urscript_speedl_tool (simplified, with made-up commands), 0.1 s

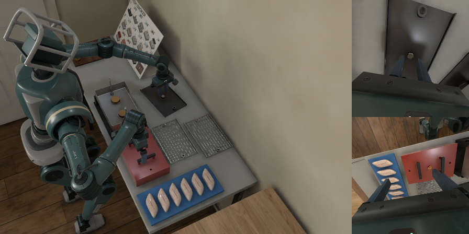R -118 1289 863, 0 100 0, -46 0 89, 110. L -25 1473 1369, -1 100 0, -80 -1 -60, 32. Base. Camera 2319, 2 78 63, 100 -3 0

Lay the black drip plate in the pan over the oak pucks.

right: speedl(in_tool([0.000, 0.000, 0.000, 0.00, 0.00, 0.00]), a=5)
right: rq_move(0)
left: speedl(in_tool([0.000, 0.000, 0.000, 0.00, 0.00, 0.00]), a=5)
left: rq_move(181)
set_base([0.000, 0.000, 0.00])
